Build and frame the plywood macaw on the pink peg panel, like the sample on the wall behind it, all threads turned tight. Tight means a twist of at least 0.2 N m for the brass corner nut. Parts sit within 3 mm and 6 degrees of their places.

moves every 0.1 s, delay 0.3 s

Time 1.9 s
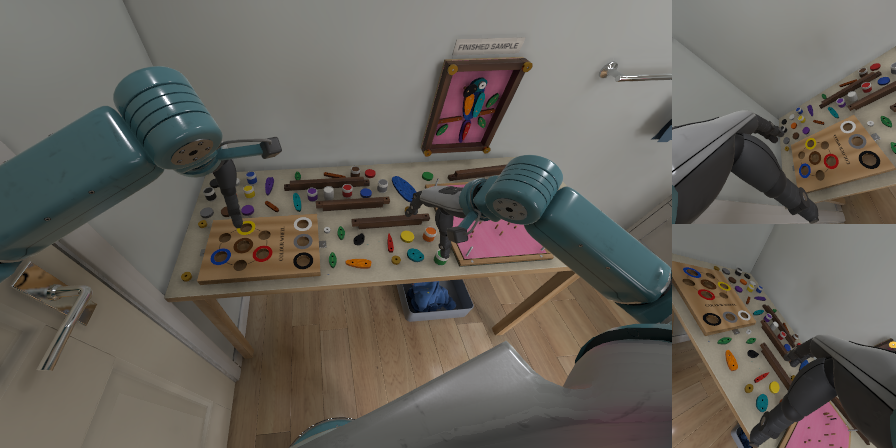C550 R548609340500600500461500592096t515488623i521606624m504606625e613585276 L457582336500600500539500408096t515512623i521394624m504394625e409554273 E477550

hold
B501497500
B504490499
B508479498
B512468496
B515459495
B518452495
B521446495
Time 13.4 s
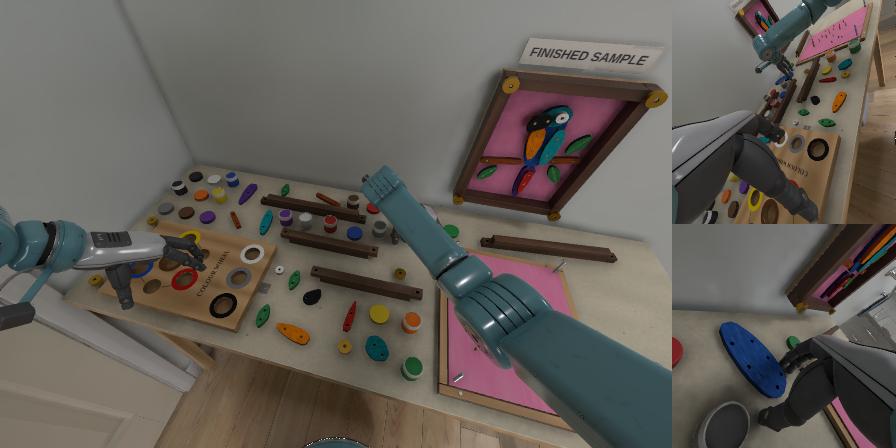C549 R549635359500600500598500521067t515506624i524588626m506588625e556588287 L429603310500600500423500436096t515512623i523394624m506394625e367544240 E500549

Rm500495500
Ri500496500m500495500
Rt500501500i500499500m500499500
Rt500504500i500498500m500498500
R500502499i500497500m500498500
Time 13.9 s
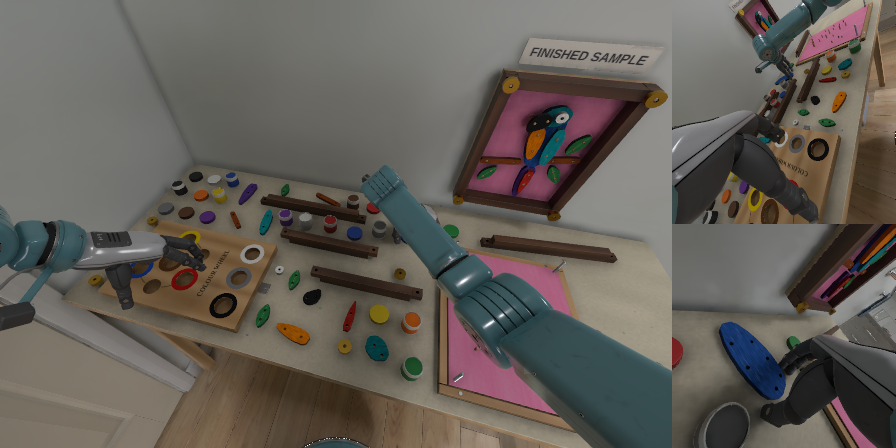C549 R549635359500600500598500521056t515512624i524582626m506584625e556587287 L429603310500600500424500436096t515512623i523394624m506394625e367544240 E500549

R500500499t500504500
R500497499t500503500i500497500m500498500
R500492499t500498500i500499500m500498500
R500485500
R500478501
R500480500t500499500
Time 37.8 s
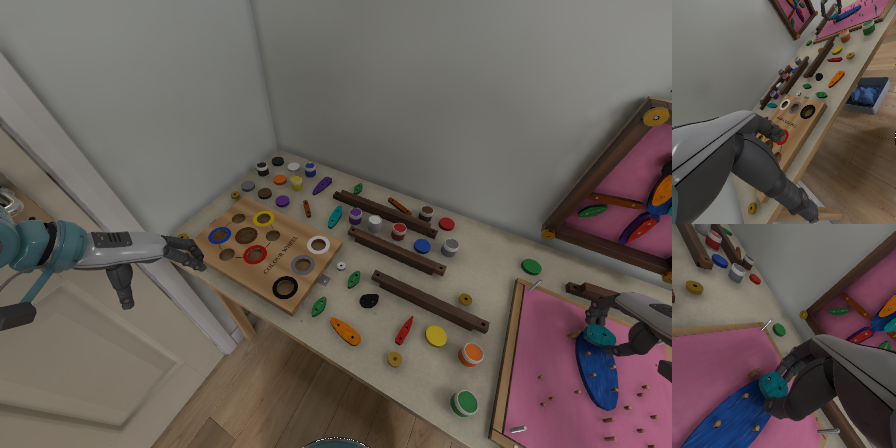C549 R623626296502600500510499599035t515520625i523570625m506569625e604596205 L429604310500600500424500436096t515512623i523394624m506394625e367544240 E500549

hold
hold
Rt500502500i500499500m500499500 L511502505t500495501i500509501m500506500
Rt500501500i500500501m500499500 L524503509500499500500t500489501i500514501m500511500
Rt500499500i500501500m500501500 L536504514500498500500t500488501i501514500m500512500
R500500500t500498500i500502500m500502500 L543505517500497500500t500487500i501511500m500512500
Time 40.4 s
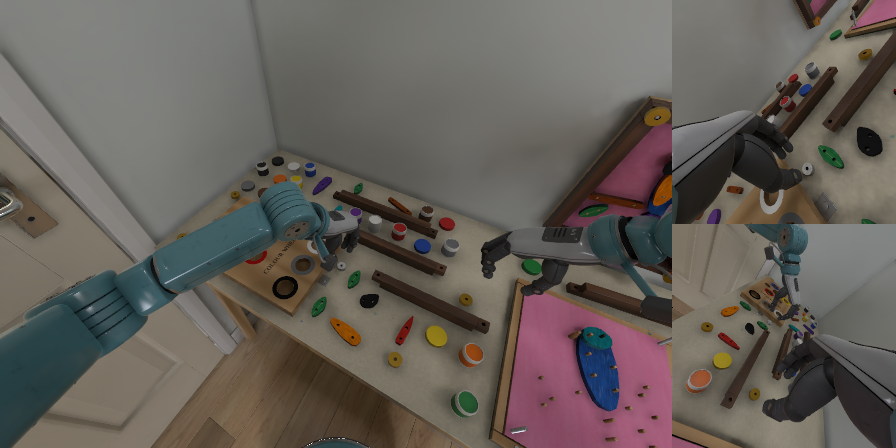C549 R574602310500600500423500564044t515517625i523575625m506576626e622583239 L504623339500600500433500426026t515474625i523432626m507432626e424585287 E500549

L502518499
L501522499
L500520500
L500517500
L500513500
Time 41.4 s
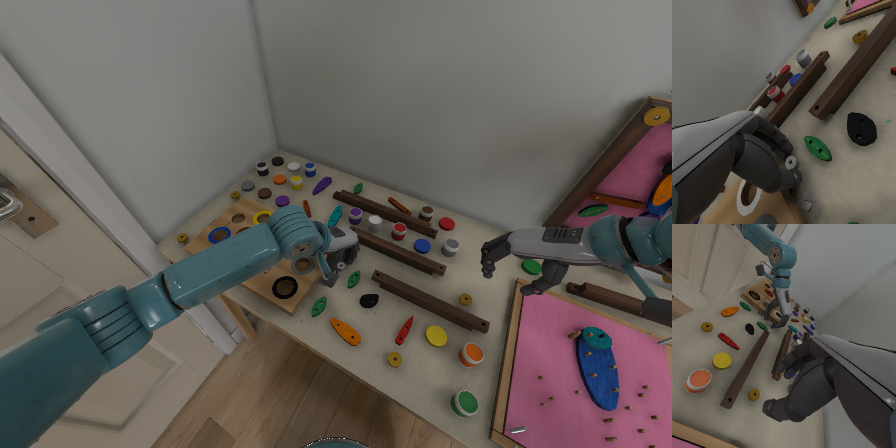C549 R574602310500600500423500564044t515517625i523575625m506576626e622583239 L505634339500600500433500426027t515474625i523432626m507432626e426589284 E500549

hold
Lt500494500i500507500m500506500
Li500503499m500502499
Lt500494499i499504499m500503499
Lt500493498
hold
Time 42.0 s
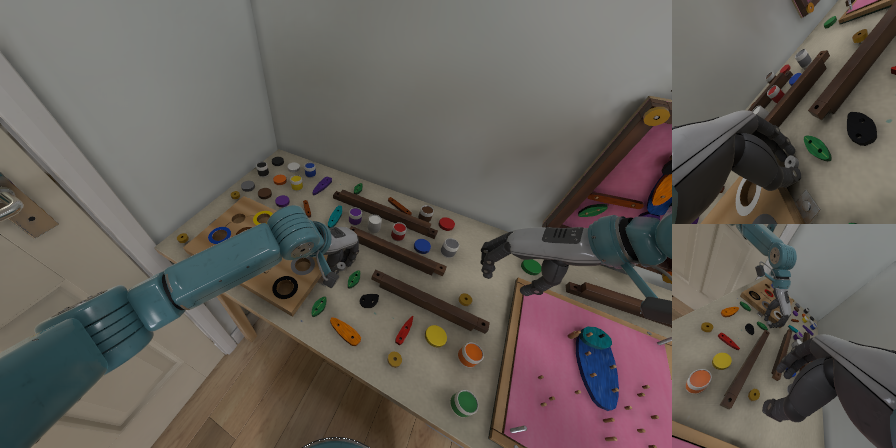C549 R574602311500600500423500564044t515517625i523575625m506576626e622584239 L505635339500600500433500426018t515471625i524439626m507438626e426589284 E500549

L500500500
L500496500i500503499m500502499
L500490500t501496499
L500483500
L499478500
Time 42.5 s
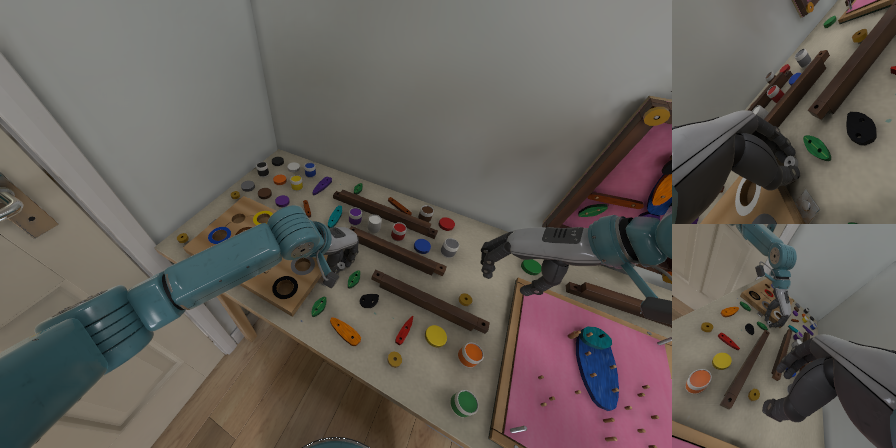C549 R574602310500600500423500564044t515517625i523575625m506576626e622583239 L505635339500600500433500426014t515468624i524440626m507439625e426589284 E500549

L500472501
L500466501
L500467500
L500472500
L500482500e499489507
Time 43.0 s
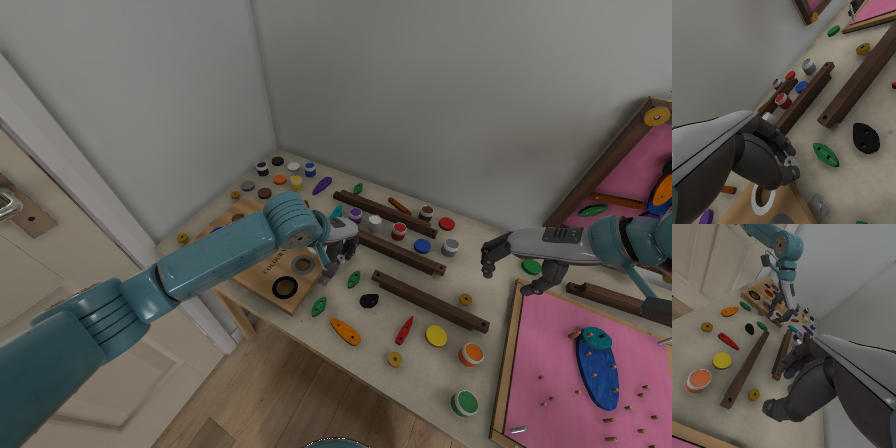C549 R574602310500600500423500564044t515517625i523575625m506576626e622583239 L505625339500600500433500426013t515469624i524441625m507439625e425586286 E500549

L500491500e499493504
hold
L500501500499500500500
hold
hold
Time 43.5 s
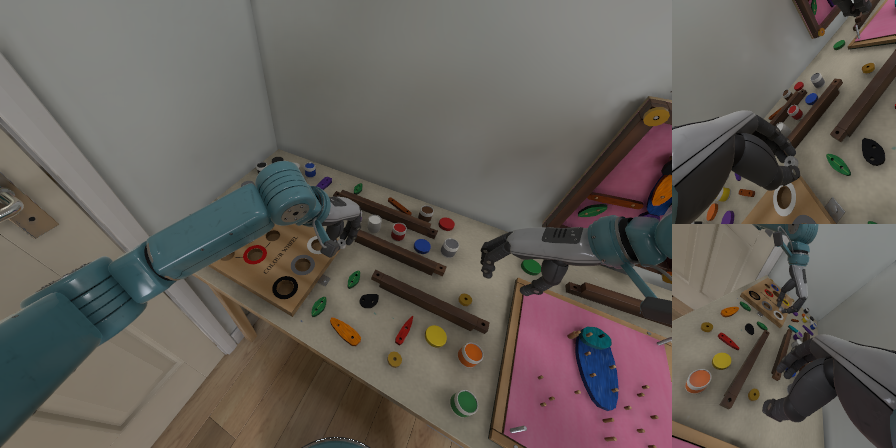C549 R574602311500600500423500564044t515517625i523575625m506576626e622584239 L505613339500600500433500426013t515469624i524441625m507439625e424581290 E500549

B500500498
B500500491
B500500482
B500500473
B500500464
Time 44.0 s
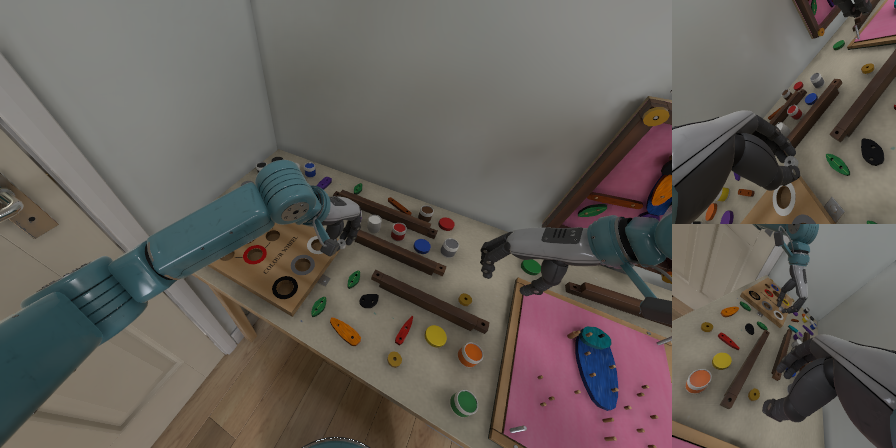C549 R574602311500600500423500564044t515517625i523575625m506576626e622584239 L505613339500600499433500426013t515469624i524441625m507439625e425581290 E500549

B500500455
B499500448
B499500441
B500500435
B500500430
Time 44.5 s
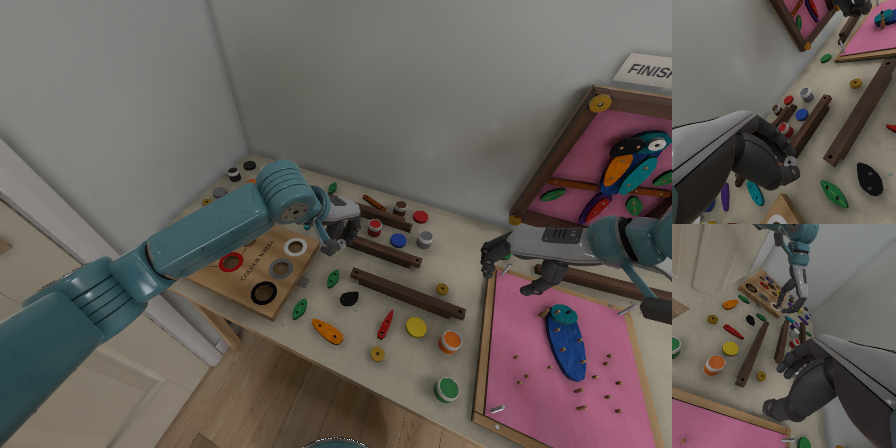C549 R574602311500600500423500564044t515517625i523575625m506576626e622584239 L505613339500600499433500426013t515469624i524441625m507439625e425581290 E500549

L500500500 B499500426
B499500422
B500500420
B500500420
B499500420
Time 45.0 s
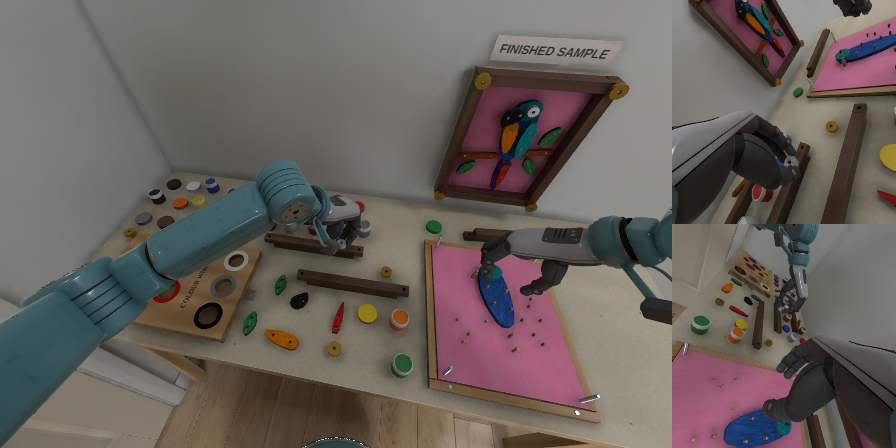C549 R574602310500600500423499564044t515517625i523575625m506576626e622584238 L505613339500600499433499426013t515469624i524441625m507439625e425581290 E500549

B499500421
B499500423
R500500500 B500500427
L500500500 B500500432
B500501437
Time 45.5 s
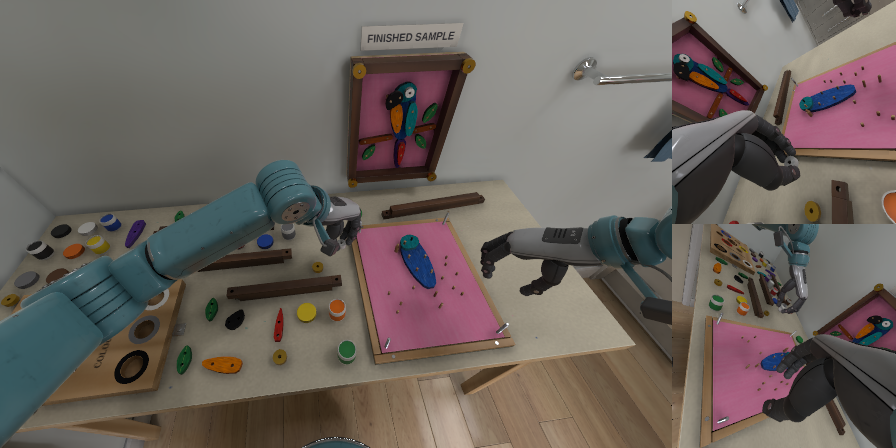C549 R574602311499600501423499564044t515517625i523575625m506576626e622584239 L505613339500600499433500426013t515469624i524441625m507439625e425581290 E500549

B499500443
B499500450
B500500459
B500500467
B500500476
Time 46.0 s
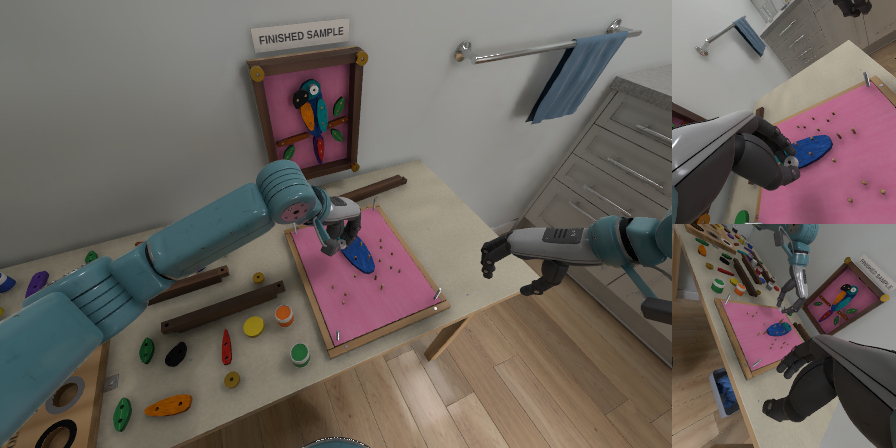C549 R574602310500600501423499564044t515517625i523575625m506576626e622584238 L505613339500600499433500426013t515469624i524441625m507439625e425581290 E500549

B500500485
hold
hold
hold
hold
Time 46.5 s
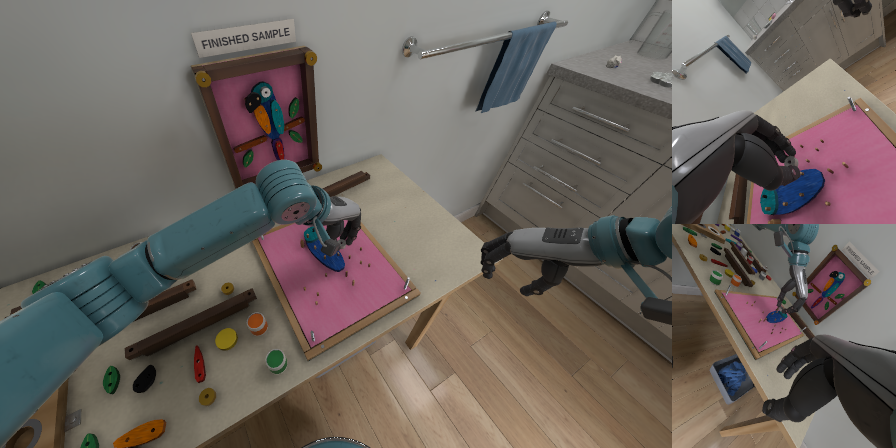C549 R574602310500600501423499564044t515517625i523575625m506576626e622584239 L505613339500600500433500426013t515469624i524441625m507439625e425581290 E500549

hold
L496500504500493500500
L493500509500485500500
L489500513500477500500
L487500516500472500500
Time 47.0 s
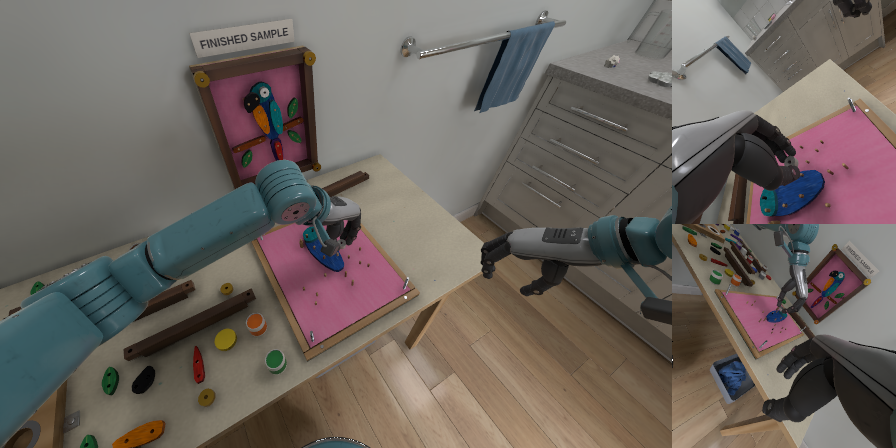C549 R574602310500600500423500564044t515517625i523575625m506576626e622584239 L504613339500600500434500425013t515469624i524441625m507439625e425581290 E500549

L486500517501470500500
L485500517501470500500
L485500517500469500500
L485500517500469500500
L486500517500470501500
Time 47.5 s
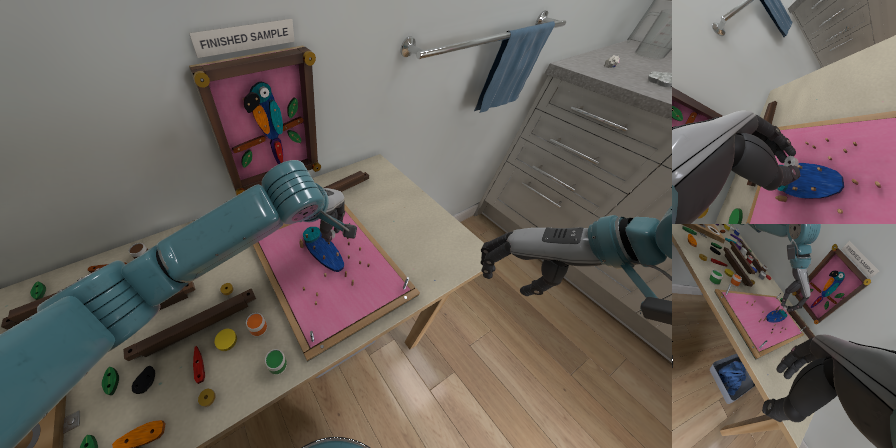C549 R574602310500600500423500564044t515517625i523575625m506576626e622584239 L498613347501600500474500404013t515469624i524441625m507439625e428583289 E500549

L486502517500470501500e519495506
L486508516501471501500e519495505
L487514515501473501500
L492518510501482500500
L496518504500492500500
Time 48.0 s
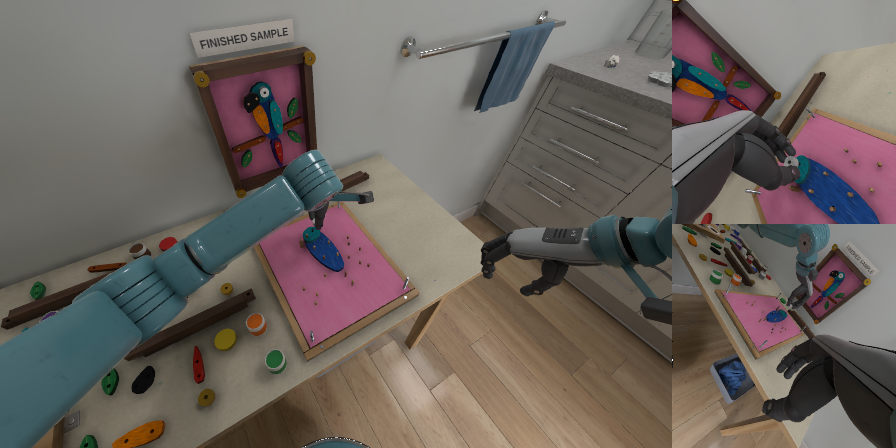C549 R574602310500600500423500564044t515517625i523575625m506576626e622583239 L490614356501600500529499404013t515469624i524441625m507439625e437583291 E500549

L499514501500498500500
L500507500
L500503500
hold
hold
